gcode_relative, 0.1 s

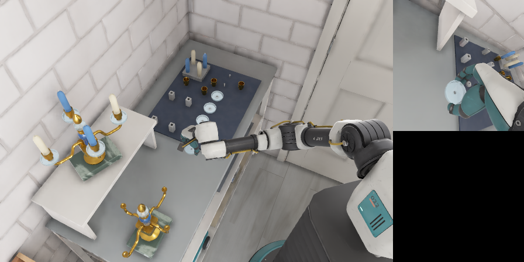R 406 -545 83, -5 7 -100, 36 -93 -8, 52, tips 15 13 124, 24 80 126, 6 80 125, -10 41 57, -21 40 52. Base. Camera 565 196 1272, -14 -56 -82, -97 25 -1

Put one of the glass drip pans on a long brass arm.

G91 G1 X5.7 Y22.3 Z4.8 A1.0 B0.1 C2.6 S37.3
